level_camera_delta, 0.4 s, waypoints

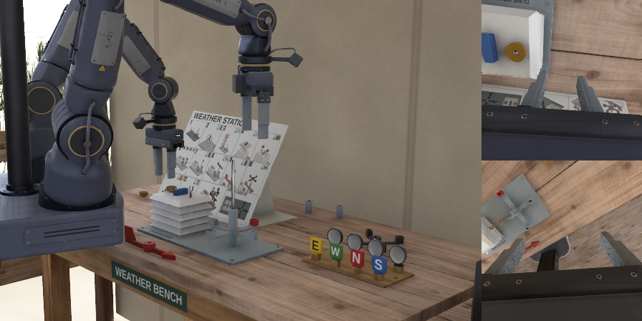R 30 218 1480, 0 100 0, 27 0 -96, 110. L -203 398 1884, 0 100 0, -69 0 72, 44. Base. Camera 533, 0 19 98, 100 0 0

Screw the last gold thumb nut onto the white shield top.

R500500500 L475514572501416500500 B500500500
